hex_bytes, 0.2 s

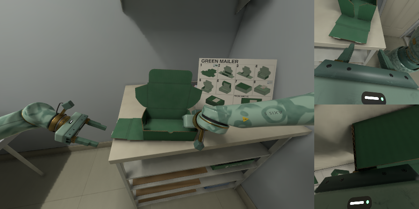R 154 353 363, -4 74 67, -100 -5 -1, 9. L -234 341 282, 86 52 2, 2 2 -100, 70. Base. Head 6 34. Camera 1212, 0 56 83, 100 0 0

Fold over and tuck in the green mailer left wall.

8027E58037247F18CBFFF7DD80F8137FA8198005C5800800800800800
